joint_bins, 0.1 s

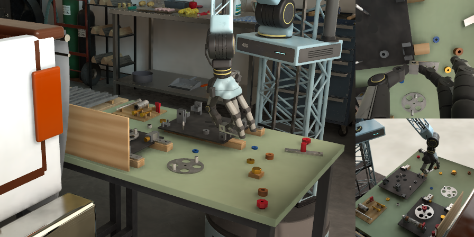R joints -11 49 23 99 -21 44 -55, 629 317 96, -14 -2 -99, -17 99 0, 18, tips 0 -25 175, 30 97 176, 0 17 177, -30 95 176. Torso joints 572. Base. Camera 1804 1549 674, -59 -75 -32, -79 61 2

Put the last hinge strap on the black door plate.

130 127 129 133 125 127 121 6 128 128 128 128 128 128 128 128 128 128 128 128 128 128 128 128
